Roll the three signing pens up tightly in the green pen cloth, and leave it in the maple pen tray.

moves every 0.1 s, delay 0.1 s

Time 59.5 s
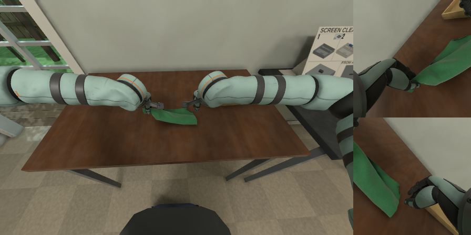C553 R523591338500600500495500600012t513529605i517556605m503551606e597539297 L473592336500600500505500400000t513469605i518456606m503457606e404530291 E498538

R498502499t500479500i500517500m500516500 L497510499
R498502498t500480500i500518500m500518500 L497510499
R499502498t500483500i500515500m500519500 L497509498e501504501
R499502498e498500501 L497509499
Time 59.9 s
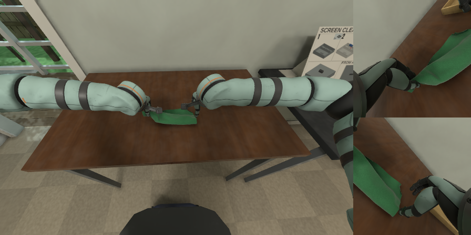C553 R522593338500600500495500600055t513505605i518575606m503570606e596540297 L471597336500600500505500400000t513469605i518456606m503457606e403533291 E498538

R499503498m500508499 L497508499
R498503499 L497508499
R498502499 L498509499
R498502499 L498508499
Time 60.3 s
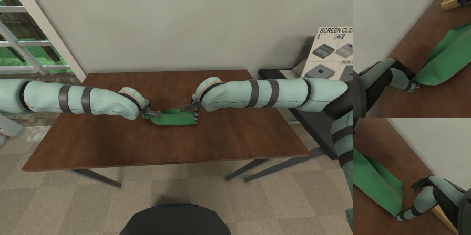C553 R521595338500600500495500600072t513497605i518581606m503581605e596540298 L470602336500600500505500400000t513469605i518456606m503457606e403535291 E498538

R499503498 L498507498
R499502498 L499507498
R499502498 L499507499
R499502499500501500500
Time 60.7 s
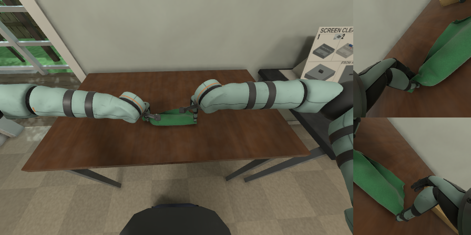C553 R521597338500600500495500600072t513496605i518581606m503581605e595541298 L469606336500600500505500400000t513469605i518456606m503457606e402538291 E498538

R498502499
R498502499
R499503498
R499503498
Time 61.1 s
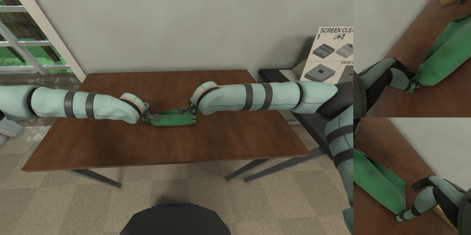C553 R520598338500600500496500600072t513496605i518581606m503581605e594542298 L469606336500600500505500400000t513469605i518456606m503457606e402539291 E498538

R499502499
hold
hold
R500499498
hold
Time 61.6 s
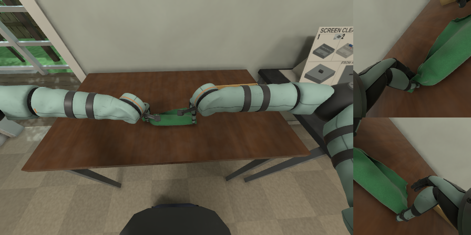C553 R520599338500600500496500600072t513496605i518581606m503581605e594543299 L469606336500600500505500400000t513469605i518456606m503457606e402539291 E498538

R500500499t500502500i500499500m500497500
R500507498t500504500i500497500m500495501
R499515497m500495501 L500499499
R499516497t500504500i500497500m500495500
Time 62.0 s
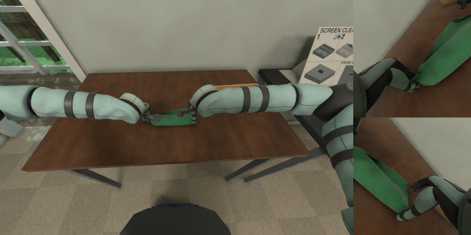C553 R520601337500600500496500600069t513498605i518580606m503579605e594544299 L469606336500600500505500400000t513469605i518456606m503457606e402539291 E498538

R500514498t500504500i500497500m500496500
R500509498m500495500
R500505499t499504500i500497500m500495500
Rt499504500i500497500m500495500
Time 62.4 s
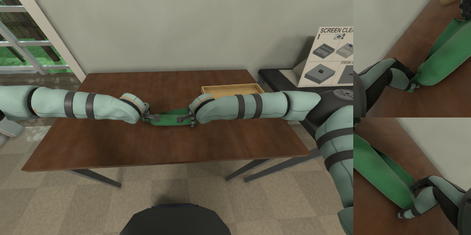C553 R520608337500600500496500600060t513503605i518576606m503574606e593549299 L469607336500600500505500400000t513469605i518456606m503457606e402539291 E498538

Rm500495500
Rt500503500i500497500m500495500
Rt500503500i500497500m500495500
Rt500503500i500497500m500495500
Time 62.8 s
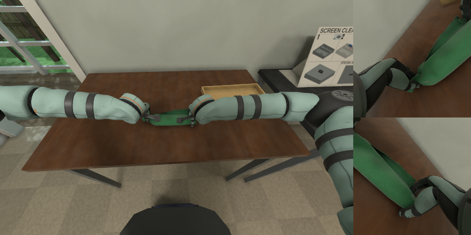C553 R520608337500600500496500600052t512506605i517573606m503569605e593549299 L469607336500600500505500400000t513469605i518456606m503457606e402539291 E498538

Rt500503500i500497500m500495500
Rt500503500i500496500m500495500
Rt500504500m500495500
Rt500504500i500496500m500495500
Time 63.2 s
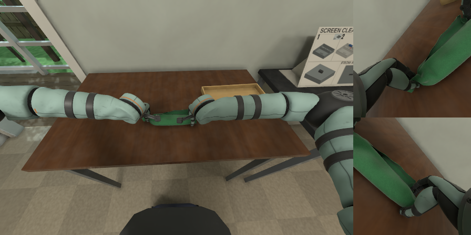C553 R520608337500600500496500600045t513509605i517570606m503564605e593549299 L469607336500600500505500400000t513469605i518456606m503457606e402539291 E498538

Rt500504500i500495500m500495500
Rt500504500m500495500
Rt500505500i500495500m500495500
Rt500505500i500494500m500495500
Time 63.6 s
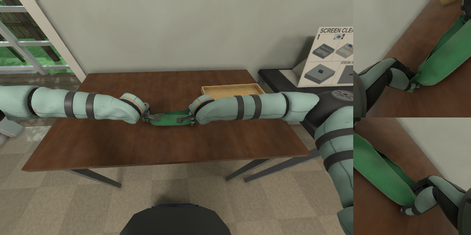C553 R520608337500600500496500600037t513513605i517566606m503559605e593549299 L469607336500600500505500400000t513469605i518456606m503457606e402539291 E498538

Rt500505500i501494500m500495500
Rt500506500i501494500m500495500
Rt500506500i500494500m500495500
Rt500506500i500494500m500495500
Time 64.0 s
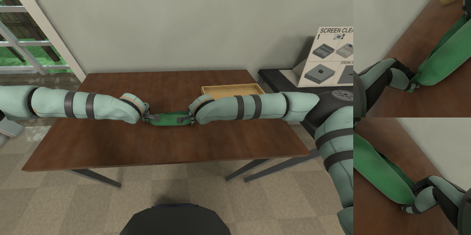C553 R520608337500600500496500600026t513518605i518560606m503553605e593549299 L469607336500600500505500400000t513469605i518456606m503457606e402539291 E498538

Rt500507500i500493500m500495500
Rt500507499i500493499m500495500
Rt500507499i500493499m500495500
Rt500507500i500494500m500495500
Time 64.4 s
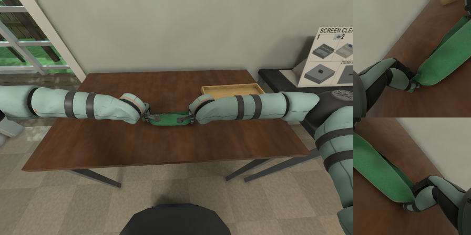C553 R520608337500600500496500600015t513523605i518554606m503548605e593549299 L469607336500600500505500400000t513469605i518456606m503457606e402539291 E498538

Ri500495500m500495500
Rt500506500i500495500m500495500
Rt500508499i500494500m500495500
Rt500509499i500494500
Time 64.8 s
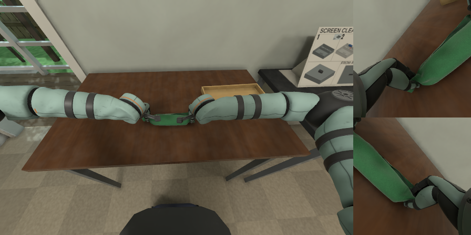C553 R519608337500600500496500600004t512528606i518547606m503541606e593549299 L469606336500600501505501400000t513469605i518456606m503457606e402539291 E498538

Rt500510499i500493498
Rt500508498i500496499
Rt501513496i499493498m501496498
Rt501517494i498490496m501494497
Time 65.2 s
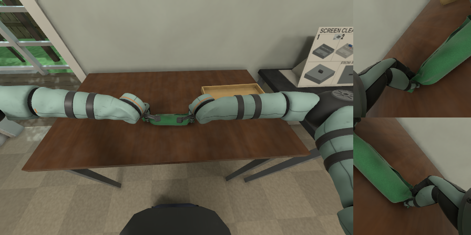C553 R519608337500600500496500600001t513529607i519544606m503540606e593549299 L469607336500600500505500400000t513469605i518456606m503457606e402539291 E498538

Rt501519494i498489496
hold
hold
hold
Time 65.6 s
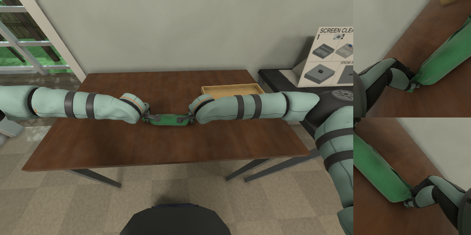C553 R520608337500600500496500600000t513529606i517542605m504540606e593549299 L469607336500600500505500400000t513469605i518456606m503457606e402539291 E498538

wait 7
R500496499 L500495499500501500500
R500492499500501500500 L501491499
R500488499 L501489499500501500500
R500486499 L501487498500502500500
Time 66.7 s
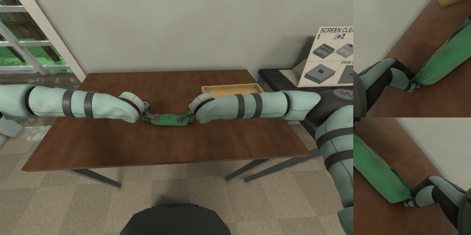C553 R519607337500600500497500600000t513529606i517542605m504540606e593548299 L469605336500600500504500400000t513469605i518456606m503457606e402538290 E498538

R500483499 L500482498
R500479499 L500478499
R500476499500501500500 L500478499
R500475499 L500480499
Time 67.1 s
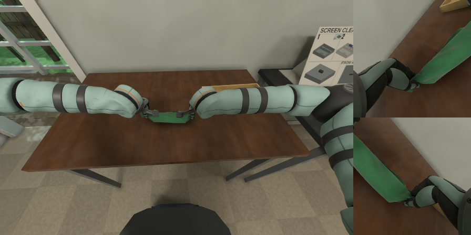C553 R519601337500600500497500600000t513529606i517542605m504540606e593544299 L469599336500600500502500400000t513469605i518456606m503457606e401534289 E498538

R500479499 L500484499
R500484499 L500487499
R500491499
L501497499
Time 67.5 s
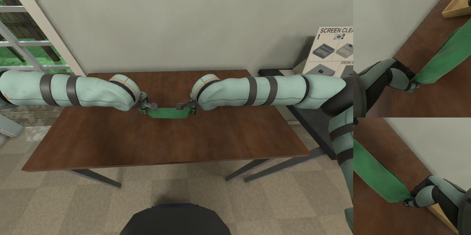C553 R519591337500600500498500600000t513529606i517542605m504540606e593539299 L469591336500600500502500400000t513469605i518456606m503457606e401530288 E498538

R500498499
L500498499
hold
hold
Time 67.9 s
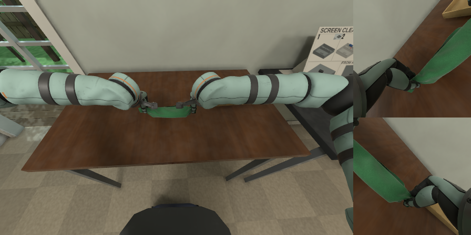C553 R519591337500600500498500600000t513529606i517542605m504540606e593538299 L469591336500600500502500400000t513469605i518456606m503457606e401530288 E498538

hold
B501494500
B501488500
B501488500
hold
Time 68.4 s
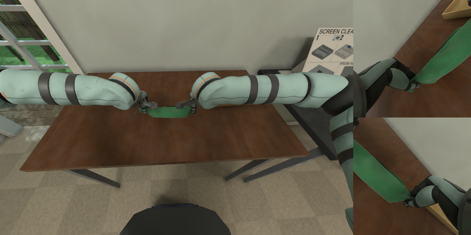C553 R520591337500600500498500600000t513529606i517542605m504540606e595538299 L470591336500600500502500400000t513469605i518456606m503457606e402530288 E498538

hold
B500499500
B500497500
B500496500
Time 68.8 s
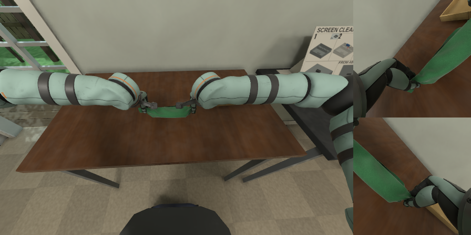C553 R519591337500600500498500600000t513529606i517542605m504540606e593538299 L469591336500600500502500400000t513469605i518456606m503457606e400530288 E498538

R504499499 B501495500
B501494500
B501494500
B501493501
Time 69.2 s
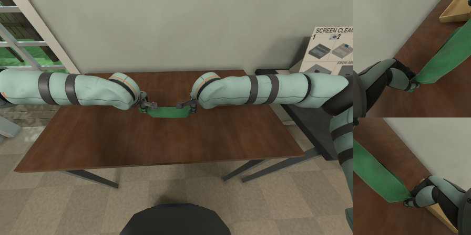C553 R519591337500600500498500600000t513529606i517542605m504540606e593538299 L469591336500600500502500400000t513469605i518456606m503457606e400530288 E498538

B500492501
B500492500
B501491500
B501490500
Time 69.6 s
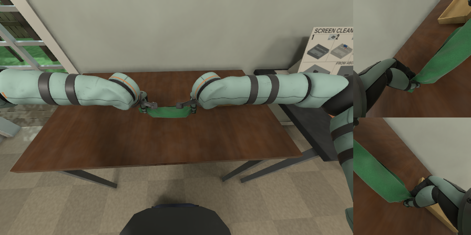C553 R519591337500600500498500600000t513529606i517542605m504540606e594538299 L470591336500600500502500400000t513469605i518456606m503457606e401530288 E498538

B501490500
B501490500
B501490500
B501490500
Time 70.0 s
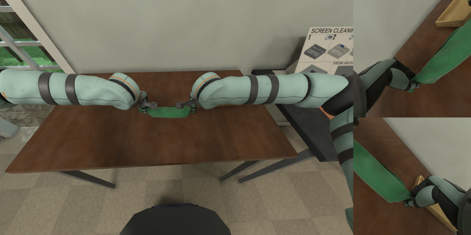C553 R519591337500600500498500600000t513529606i517542605m504540606e593538299 L469591336500600500502500400000t513469605i518456606m503457606e401530288 E498538

B501489500
B501489500
B501490500
B501491500
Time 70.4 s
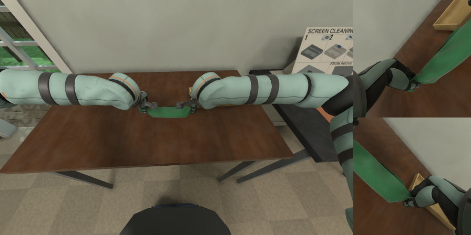C553 R519591337500600500498500600000t513529606i517542605m504540606e594538299 L470591336500600500502500400000t513469605i518456606m503457606e401530288 E498538

B501491500
B501491500
B501492500
B501492500
